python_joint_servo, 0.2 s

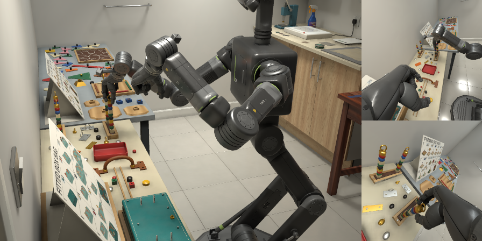R joints 51 3 -13 79 -24 -111 55, 590 -256 184, 0 0 -100, 51 -86 0, 24, tips 15 27 124, 24 64 126, 6 66 126, -10 43 56, -22 42 51. L joints 74 52 -39 99 103 -91 15, 431 204 374, -27 -28 -92, -76 65 2, 29, tips 15 -16 124, 15 -78 125, 6 -44 74, -10 -41 66, -22 -39 59. Torso joints 345. Base. Camera 525 1438 826, -14 -90 -41, -99 15 1
right.servo_j([0.888, 0.054, -0.228, 1.382, -0.412, -1.939, 0.964])
right.gripper.move(0.024)
right.move_thumb(0.015, 0.027, 0.124)
right.move_index(0.024, 0.064, 0.126)
right.move_middle(0.006, 0.066, 0.126)
right.move_ring(-0.010, 0.043, 0.056)
right.move_little(-0.022, 0.042, 0.051)
left.servo_j([1.299, 0.910, -0.673, 1.733, 1.799, -1.593, 0.256])
left.gripper.move(0.029)
left.move_thumb(0.015, -0.016, 0.124)
left.move_index(0.015, -0.078, 0.125)
left.move_middle(0.006, -0.044, 0.074)
left.move_ring(-0.010, -0.041, 0.066)
left.move_little(-0.022, -0.039, 0.059)
torso.move(0.345)
base.move(0.000, 0.000, 0.000)

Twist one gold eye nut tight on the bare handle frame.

right.servo_j([0.809, 0.167, -0.219, 1.546, -0.128, -1.799, 0.631])
right.gripper.move(0.025)
right.move_thumb(0.015, 0.027, 0.123)
right.move_index(0.024, 0.066, 0.126)
right.move_middle(0.006, 0.067, 0.125)
right.move_little(-0.021, 0.041, 0.052)
left.servo_j([1.296, 0.910, -0.673, 1.733, 1.798, -1.592, 0.254])
left.gripper.move(0.030)
left.move_index(0.015, -0.077, 0.125)
left.move_middle(0.006, -0.043, 0.074)
left.move_ring(-0.010, -0.041, 0.065)
left.move_little(-0.021, -0.039, 0.059)
